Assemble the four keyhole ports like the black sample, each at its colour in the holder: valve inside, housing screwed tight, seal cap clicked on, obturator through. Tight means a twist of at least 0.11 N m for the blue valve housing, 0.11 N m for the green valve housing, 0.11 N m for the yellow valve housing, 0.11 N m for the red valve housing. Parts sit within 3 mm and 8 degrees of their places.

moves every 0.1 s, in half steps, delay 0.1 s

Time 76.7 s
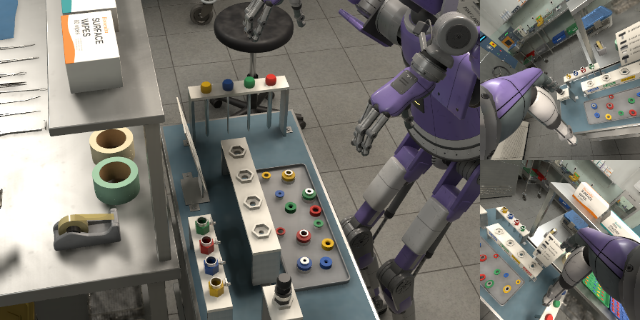C543 R522717587501600500411501455096t515488623i521606624m504606625r487607622e525694667 L568723507500600500589500546096t515512623i521394624m504394625r487393622e660700504

hold
B500502499
B501506495
B501511490
B502517485
B503523481
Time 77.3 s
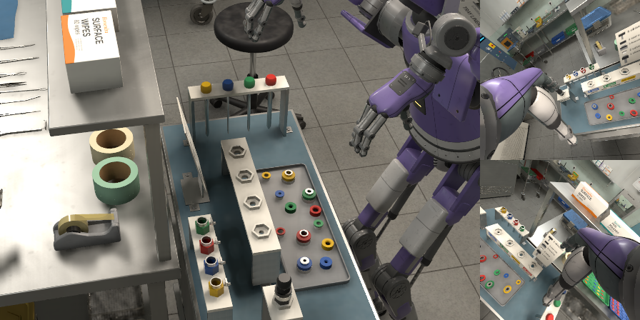C543 R522717586501600499410500457096t515488623i521606624m504606625r487607622e528694665 L567723505500600500590500543096t515512623i521394624m504394625r487393622e658700499

B503527478
B504531474
B504533472
B504535470
B505536469
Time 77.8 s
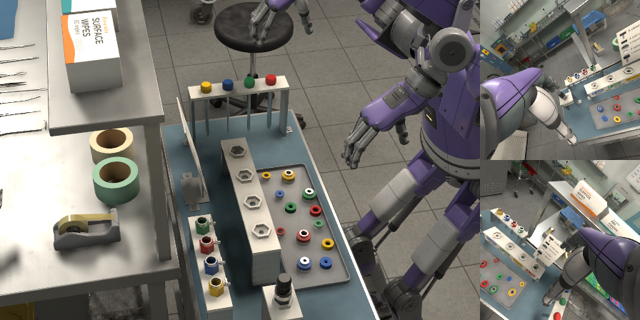C543 R525717579501600499406500466096t515488623i521606624m504606625r487607622e538694658 L562723495500600500594500534096t515512623i521394624m504394625r487393622e652700480

B505536470
B505536470
B504534471
B504532473
B503527477
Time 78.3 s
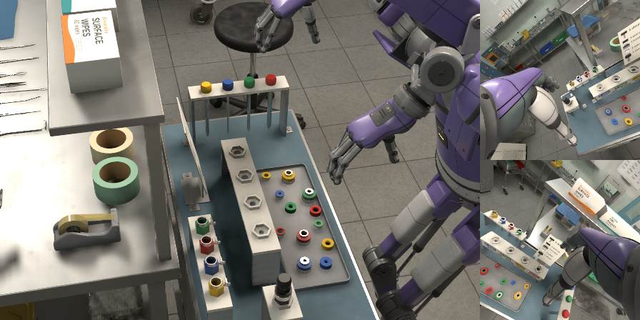C543 R528717572501600500403500477096t515488623i521606624m504606625r487607622e549694650 L555723484500600500597500524096t515512623i521394624m504394625r487393622e643700460

B503523480
B502518484
B502513489
B501507494
hold
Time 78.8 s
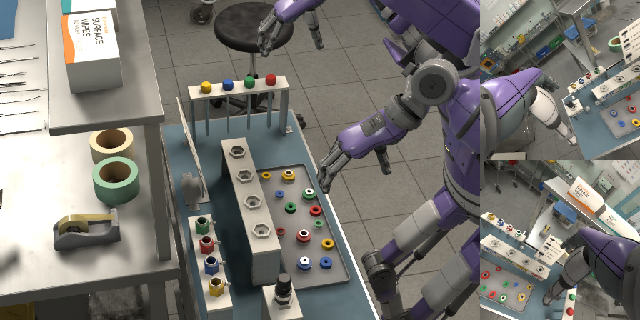C543 R529717569501600500402500482096t515488623i521606624m504606625r487607622e554694645 L551723480500600500598500519096t515512623i521394624m504394625r487393622e637700451

hold
hold
hold
hold
hold
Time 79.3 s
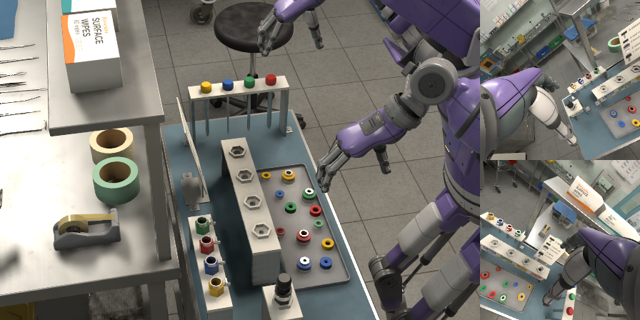C543 R529717569501600499402500482096t515488623i521606624m504606625r487607622e554694645 L551723480500600500598500519096t515512623i521394624m504394625r487393622e638700451

hold
hold
hold
Li498500500m500512501r500507501
Li496500500m500543488r500533498
Li495500500m501559464r502562474
